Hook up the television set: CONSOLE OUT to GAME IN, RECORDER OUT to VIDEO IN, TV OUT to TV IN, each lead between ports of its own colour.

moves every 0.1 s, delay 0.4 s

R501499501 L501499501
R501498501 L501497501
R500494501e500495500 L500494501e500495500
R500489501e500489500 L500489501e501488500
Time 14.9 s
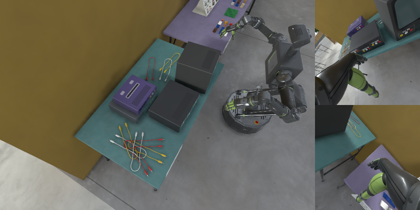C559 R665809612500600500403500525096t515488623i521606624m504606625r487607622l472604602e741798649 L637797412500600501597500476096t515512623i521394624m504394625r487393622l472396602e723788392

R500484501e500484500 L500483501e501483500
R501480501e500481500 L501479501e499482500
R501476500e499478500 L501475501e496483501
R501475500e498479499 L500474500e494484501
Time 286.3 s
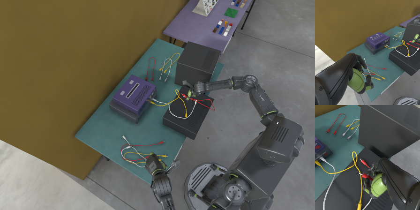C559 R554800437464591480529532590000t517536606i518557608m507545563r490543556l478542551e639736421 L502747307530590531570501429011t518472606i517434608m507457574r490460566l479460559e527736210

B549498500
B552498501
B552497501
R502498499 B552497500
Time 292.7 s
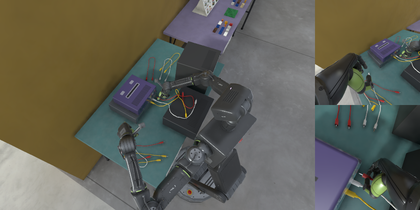C559 R501842461450581470542553573000t517536606i518557608m507545563r490543556l478542551e586763451 L465747349530590530570500429011t518472606i517434608m507457574r490460566l479460559e491737251

R498499502499500500500
R495499504499500499500
R495499504
R496499503500501500500
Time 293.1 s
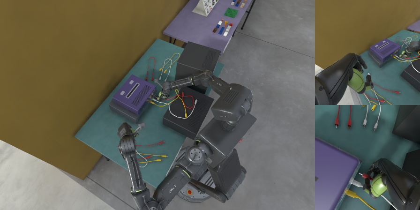C559 R501842461450581470542553573000t517536606i518557608m507545563r490543556l478542551e586763451 L465747349530590530570500429011t518472606i517434608m507457574r490460566l479460559e491737251

R496498503500502500500
R496498503500502499500
hold
hold
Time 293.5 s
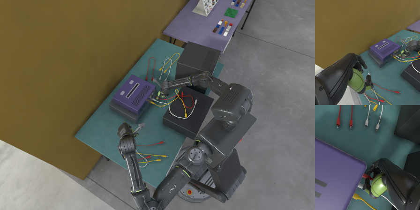C559 R499842462451582470543553573000t516536606i518557608m507545563r490543556l478542551e583763449 L465747349530590530570500429011t518472606i517434608m507457574r490460566l479460559e491737251

hold
hold
hold
R498498502499503499500
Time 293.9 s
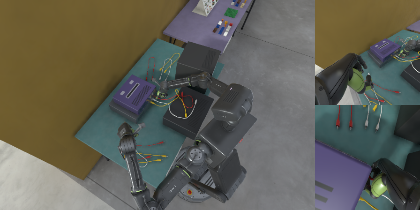C559 R498842463451582470545553572000t516536606i518557608m507545563r490543556l478542551e581763448 L465747349530590530570500429011t518472606i517434608m507457574r490460566l479460559e491737251

R496498503498505498500
R494498504498506497500
R493498505498506497500
R492497505498507497500
R492497505499506497500
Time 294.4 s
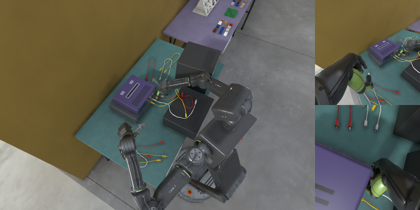C559 R498842463452582471549553569000t515536606i518557608m507545563r490543556l478542551e579764447 L465747349530590530570500429011t518472606i517434608m507457574r490460566l479460559e491737251

R493498504499505498500
R493497505499504499500
hold
hold
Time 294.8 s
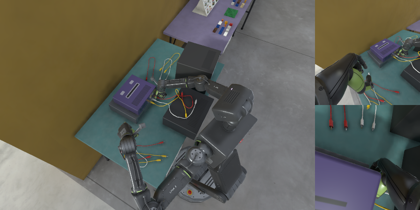C559 R496842464454584473558552562000t513536605i518557608m507545563r490543556l478542551e573764441 L465747349530590530570501429011t518472606i517434608m507457574r490460566l479460559e491737251

hold
R498498502t505509496i502490495
R501499500t501500500i500499500
R502499500500500500500t500498500i500502500
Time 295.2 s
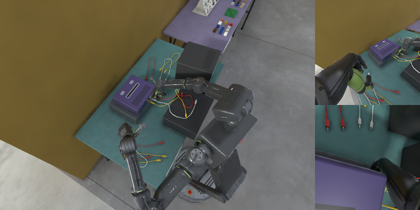C559 R496842464454585473561552559000t511537605i518557608m507545563r490543556l478542551e571765439 L465747349530590530570501429011t518472606i517434608m507457574r490460566l479460559e491737251

Rt500496502i500504500
Rt502493500i499508500m500499503r500499502l500499501
Rt505492500i499507499m500499506r500497503l501498505
R506495500t505496500i499504499m500500506r500498506l500499503e502495505
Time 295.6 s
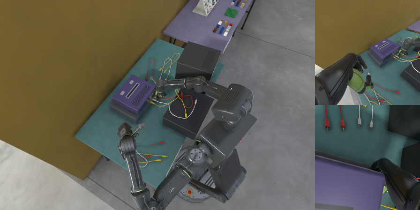C559 R496842464453584474561552560001t511536605i518558608m507545563r490543556l478542551e572764440 L465747349530590530570500429011t518472606i517434608m507457574r490460566l479460559e491737251

R509490501m500500506r500499504l501498505
R512484503m500499505l501499504
R514480505t501501500m500499504r500500502
R515474504499497500500r500500502l500500502
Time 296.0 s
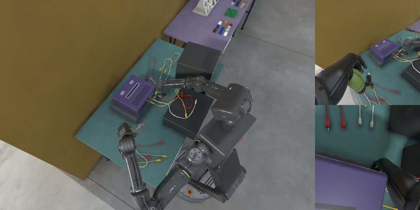C559 R496842464454585474561552560013t515527606i517566607m507544568r490540559l478540554e573763442 L465747349530590530570500429011t518472606i517434608m507457574r490460566l479460559e491736251

R515468502499494500500r500500502l500500502
R515460500499492500500t501500500i500499500r500500502e518477518
R514454499498491500500r500500502e519473516
R513450498498490500500m500500501r500500502e519474514
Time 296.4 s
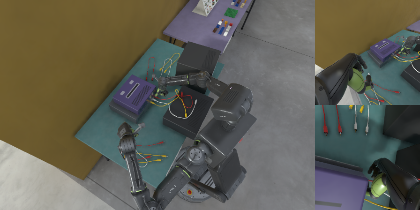C559 R501835466454585473561552560011t516528606i517566607m507543573r490540563l479539558e578760447 L465747349530590530570500429011t518472606i517434608m507457574r490460566l479460559e491736251

R512451497498490500500e516476511 Le499501501
R512451496498490500500e514477508
R512450496498489500500e514476507 Le500498500
R514452495497488500500e515479506
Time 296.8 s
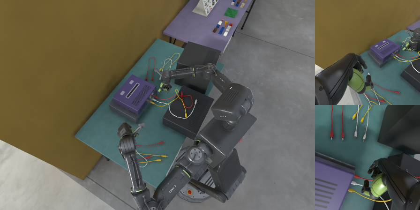C559 R507814465458584466552553567011t517529606i517565607m507543574r490540566l479539560e590747457 L465747349530590530570500429011t518472606i517434608m507457574r490460566l479460559e491737251

R517453493497487500500e516480505 Le498502502
R521455492498485500500e518479505
R525463490497484499500
R527467488497483500500
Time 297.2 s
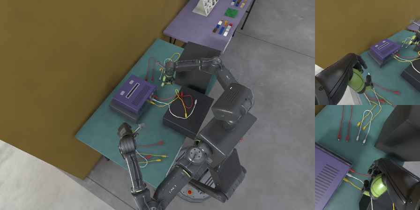C559 R513794463464583457540555573011t518528606i518565607m507543574r490540566l479539560e597737460 L465748349530590530570500429011t518472606i517434608m507457574r490460566l479460559e491736251

R528475488497483500500
R530481488497483499500
R531484487497482499500
R531488486497482499500
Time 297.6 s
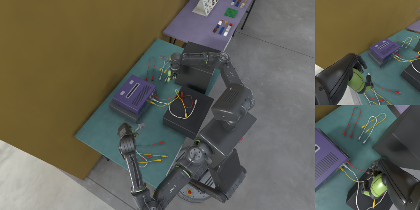C559 R521778458474581448524558578011t518528606i518565607m507543574r490540566l479539560e604731462 L465747349530590530570500429011t518472606i517434608m507457574r490460566l479460559e491736251

R532492486497483499500
R529495487498485499500
R524496489498488499500
R514498494499493499500e508498500
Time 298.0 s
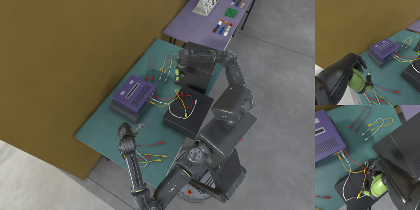C559 R535770452489580440503560580011t518528606i518565607m507543574r490540566l479539560e614729464 L465747349530590530570500429011t518472606i517434608m507457574r490460566l479460559e491736251

Re503498500
hold
hold
B499500500
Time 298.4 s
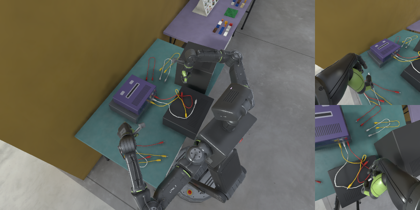C559 R547768447503578438488562577011t518528606i518565607m507543574r490540566l479539560e623729464 L465747349530590530570500429011t518472606i517434608m507457574r490460566l479460559e491736251

B492502500
B478505500
B464508500
B453510500
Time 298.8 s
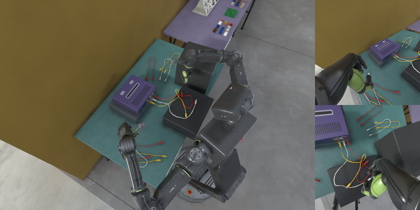C559 R547768447504578438488562577011t518528606i518565607m507543574r490540566l479539560e623729464 L465747349530590530570500429011t518472606i517434608m507457574r490460566l479460559e491736251

B446511500
B445511500
B452510499
B462508499
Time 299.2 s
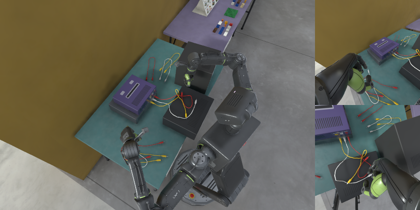C559 R554768435504578437488563577011t518528606i518565607m507543574r490540566l479539560e632728452 L473747337530590530570500429011t518472606i517434608m507457574r490460566l479460559e500736238

B475505500
B490502500
hold
hold
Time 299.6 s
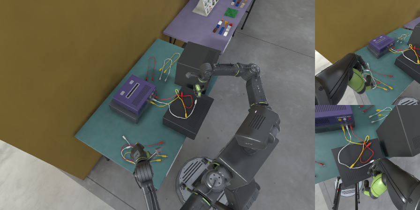C559 R566767416503578438488562578011t518528606i518565607m507543574r490540566l479539560e641729437 L485747319530590531570501429011t518472606i517434608m507457574r490460566l479460559e508736224

hold
hold
hold
hold
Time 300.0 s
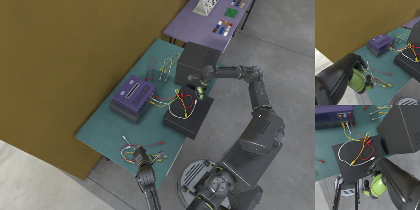C559 R567769415504578437488563577011t518528606i518565607m507543574r490540566l479539560e645729432 L486748318531590530570500429011t518472606i517434608m507457574r490460566l479460559e511736219

R501499500
hold
hold
R510499496499495500500
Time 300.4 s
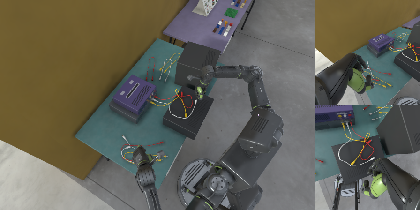C559 R568768414504578438488562577011t518528606i518565607m507543574r490540566l479539560e645729432 L486747316530590530570501429011t518472606i517434608m507457574r490460566l479460559e512736218

R520499491499490500500
R528500487499486499500
R533501485498483498500
R534502485498482498500
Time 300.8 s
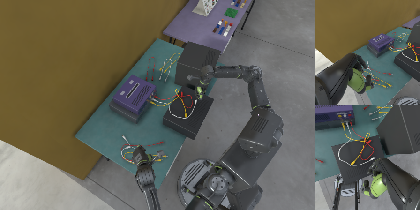C559 R568768414504578437487563577011t518528606i518565607m507543574r490540566l479539560e645729431 L486747317530590530570500429011t518472606i517434608m507457574r490460566l479460559e512736219

R532503486498482498500
R532505486498482498500
R531506485498481498500
R530509485498481498500
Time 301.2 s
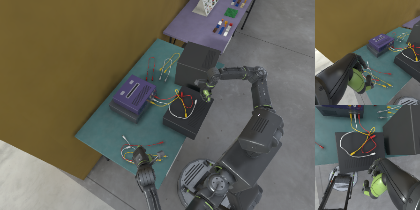C559 R583769407522576439470565570011t518528606i518565607m507543574r490540566l479539560e654731431 L486747317530590530570500429011t518472606i517434608m507457574r490460566l479460559e512736219

R529513486498482498500
R527520487499482498500
R523527488499482498500e512508498
R519533490499483498500e507508498
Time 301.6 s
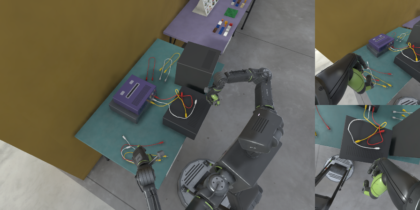C559 R596772401540574446453567558011t518528606i518565607m507543574r490540566l479539560e662733430 L486747317530590530570500429011t518472606i517434608m507457574r490460566l479460559e512736219

R515537492499485498500
R510534495499490499500
R505525498500494500500
R503514499
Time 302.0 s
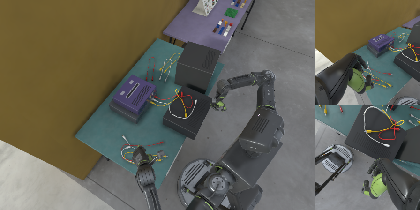C559 R607784396556572458442570542011t518528606i518565607m507543574r490540566l479539560e667737429 L486747317530590530570500429011t518472606i517434608m507457574r490460566l479460559e512736218

R501504499
hold
hold
Ri500501501
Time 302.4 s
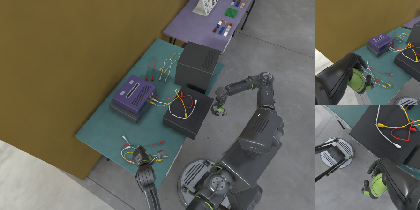C559 R609795395561571464439571535011t518528606i518565607m507543574r490540566l479539560e668741429 L486747317530590530570500429011t518472606i517434608m507457574r490460566l479460559e512736219

Rt513506503i499506504m499500502r500500501
Rt535523500i498530511m498512532r500500517l500499506
Rt545541489i501563499m497555551r496527548l496508530
Rt534553475i506561489m498599528r493578545l487542543
Rt506553467i510542480m500595492r493597514l480576521
Rt488538476i509517487r497574483l483569497
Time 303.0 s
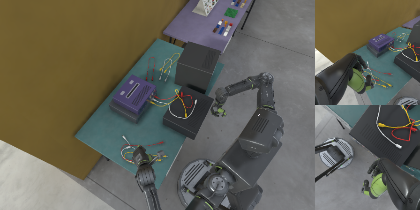C559 R609795395561571464439571535011t521529607i517567609m506543575r490540566l479539560e668741429 L486747317530590530570500429011t518472606i517434608m507457574r490460566l479460559e512736219

Rt490518486i505508493l495537485
Rt494505497m500505495r500509491l501511492
R502501500t497501501r500504496l502507493
R502508500i500501498l501505495
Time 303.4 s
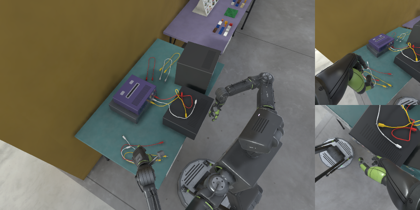C559 R609795395561571464439571536034t566593581i523638602m504644611r483626613l461597602e668741429 L486747317530590530570500429011t518472606i517434608m507457574r490460566l479460559e512736219

R501516499
R501524499r500501499
R501530500t501500500i500501498r499501498
R502533500
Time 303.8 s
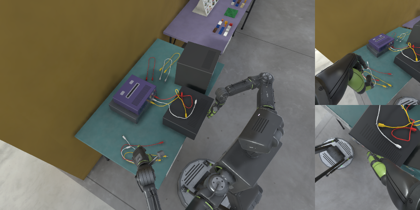C559 R609796395561571464439571536030t557603574i527644597m504654602r483644599l460620588e668741429 L486747317530590530570500429011t518472606i517434608m507457574r490460566l479460559e512736219

R502532499t499500500
R501530499t497501500r500501498
R501528500
R501523500t499501500
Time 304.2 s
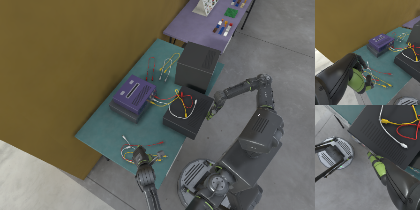C559 R609808395561570464439571535029t556604575i526642600m504654602r482645598l460622585e667747429 L486747317530590530570500429011t518472606i517434608m507457574r490460566l479460559e512736219

R501517500t501500500r500502497e496504500
R501513500
R501509499t501500500
R501505499t502500500
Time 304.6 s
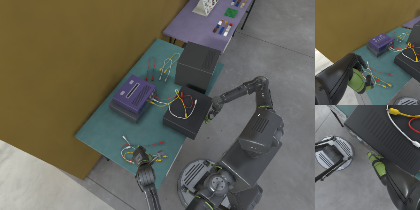C559 R609820395561570464439571535028t554604575i526641600m504654602r482643600l460622585e666751428 L486747317530590530570500429011t518472606i517434608m507457574r490460566l479460559e512736219

R501501500t499500500
Rt499500500
hold
hold
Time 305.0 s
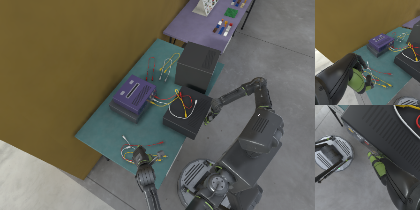C559 R610826395561571464439571536029t556604575i526641600m504654602r483642601l460622585e665753428 L486747317530590530570500429011t518472606i517434608m507457574r490460566l479460559e512736219

hold
hold
R498499501
R495499503
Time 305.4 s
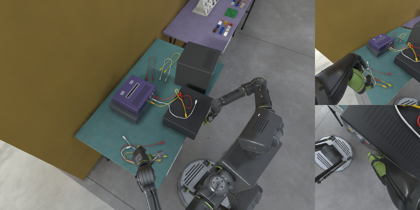C559 R610827395561571464439571536029t555604575i526641600m504654602r483642601l460622585e665753428 L486747317530590530570500429011t518472606i517434608m507457574r490460566l479460559e512736219

R492498504
R491496506
R489495507m501502497
R487495508m501503496
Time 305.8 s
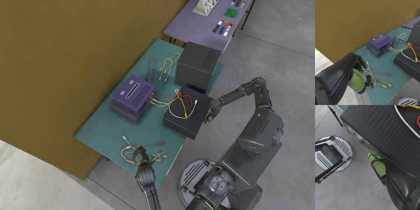C559 R609827395561571464439571536028t555604575i526641600m504651604r483642601l460622585e664753429 L486747317530590530570500429011t518472606i517434608m507457574r490460566l479460559e512736219

R486494508m501506493
R485494509502499502500m501510490
R485494509m500512487
R484494510m500513486
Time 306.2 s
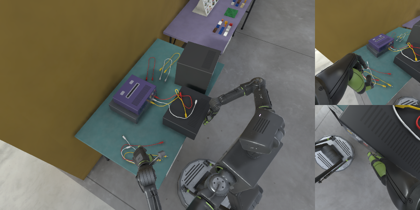C559 R608826396562569463441572535023t555604575i526641600m504643612r483642601l460622585e662753429 L487747316530590530570501429011t518472606i517434608m507457574r490460566l479460559e512736219

R482493511m500514484
R481493511m500515483
R480492512m500516482
R478492513m500517480
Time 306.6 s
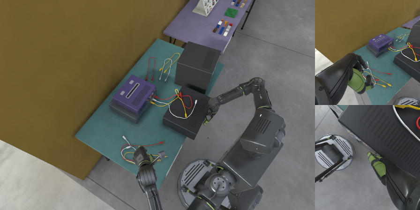C559 R608825396563568463442574535023t555604575i526641600m505643613r483642601l460622585e661753429 L487747316530590530570501429011t518472606i517434608m507457574r490460566l479460559e512736219

R477492514m500516480
R476491514m500513481
R476491514m500513481
R476491514m500513481
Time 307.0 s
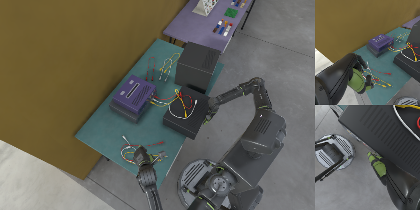C559 R608825396564567462442574534026t555604575i526641600m505648608r483642601l460622585e660754429 L487747316530590530570501429011t518472606i517434608m507457574r490460566l479460559e511736219

R476491514m500513481
R476491514m500513480
R475492514
R475492514m500512480
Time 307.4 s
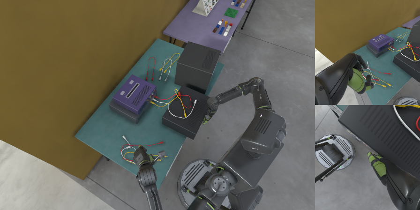C559 R606825397564567462443575534028t555604575i526641600m505652605r483642601l460622585e659754429 L487747316530590530570501429011t518472606i517434608m507457574r490460566l479460559e511736219

R476492514m500511481
R476492514m500511482
R475492514m500510483
R475492514m500509484
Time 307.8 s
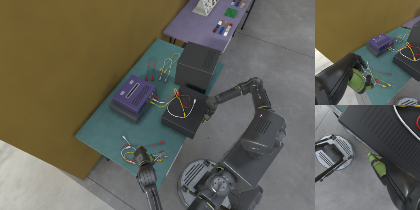C559 R605825398564566462443575534028t555604575i526641600m505652604r483642601l460622585e657754430 L487747316530590530570501429011t518472606i517434608m507457574r490460566l479460559e511736219

R475492514
R475492514m499511483
R474492515m499516479
R474492515
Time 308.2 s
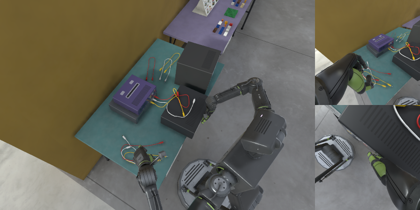C559 R603825398564567462443575534027t555604575i526641600m505650606r483642601l460622585e656754430 L487747316530590530570501429011t518472606i517434608m507457574r490460566l479460559e511736219

R473492516m500519477
R473492516m500523474
R472493517m500523475
R472493517m500524473
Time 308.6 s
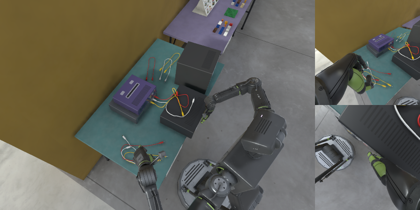C559 R602825399565566462444575534021t555604575i526641600m504638615r483642601l460622585e655754430 L487747316530590530570501429011t518472606i517434608m507457574r490460566l479460559e511736219

R471493517
R470492518m500524472
R497500502500500500500m500524472
Rm499524472
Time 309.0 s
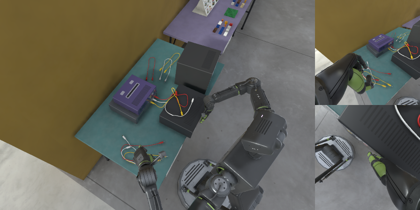C559 R601825400565566462444575533021t555604575i526641600m504639615r483642601l460622585e653754430 L487747316530590530570501429011t518472606i517434608m507457574r490460566l479460559e511736219

R495500503m499517476
R492499505501499502500m500513478
R492499505m501511481
R493499505
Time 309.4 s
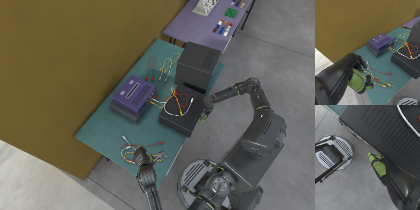C559 R601825399566564461445577533030t555604575i526641600m504655599r483642601l460622585e654755430 L486747317530590530570500429011t518472606i517434608m507457574r490460566l479460559e511736219

hold
R494498504
R495498503m501509484
R496498503m502508485
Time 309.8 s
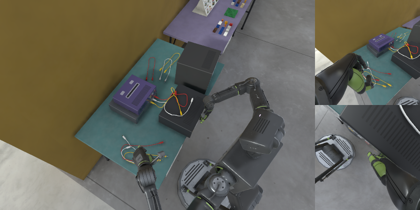C559 R602825399566564461445577533031t555604575i526641600m503658596r483642601l460622585e654755430 L487747316530590530570501429011t518472606i517434608m507457574r490460566l479460559e512736219

R497498503m502506489
R497498502m502505491
R497498502m501504493
R497498502m501504494
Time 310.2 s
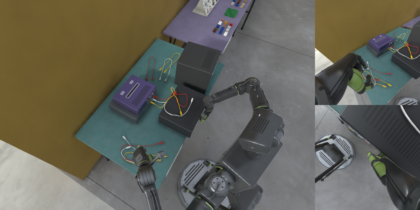C559 R602825399566564461446577533031t555604575i526642600m504659595r483642601l460622585e654755430 L486747316530590530570501429011t518472606i517434608m507457574r490460566l479460559e512736219

Rm501503495
R496497502m501503496
R495497503m501502496
R493496504m501502497
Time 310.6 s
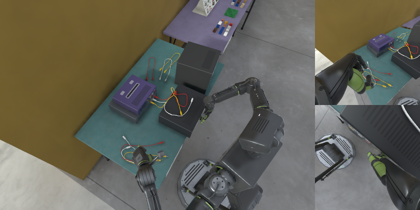C559 R602825399566564461445577533031t555604575i526642600m504658594r483642601l460622585e655755430 L486747317530590530570500429011t518472606i517434608m507457574r490460566l479460559e512736219

R492496505m501502497
R490495505m501502497
R490495506m500505494
R490495506m500505494
R490495506
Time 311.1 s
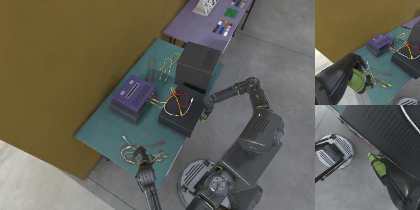C559 R602825399567563461446577533030t555604575i526642599m505656598r483642601l460622585e654755430 L486747317530590530570500429011t518472606i517434608m507457574r490460566l479460559e512736219

R490495505m500506492
R490495506m500506492
R489495506m500506491
R488494507m500505493
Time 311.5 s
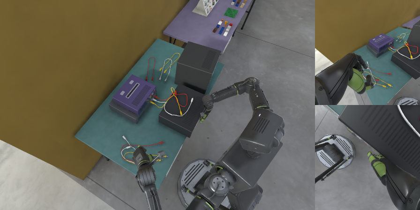C559 R601824400567563460446578532029t555604575i526642599m505655601r483643601l460622585e653755430 L486747317530590530570501429011t518472606i517434608m507457574r490460566l479460559e512736219

R487494508
R486493508m500505492
R484493509m500505492
R483493510m500504493
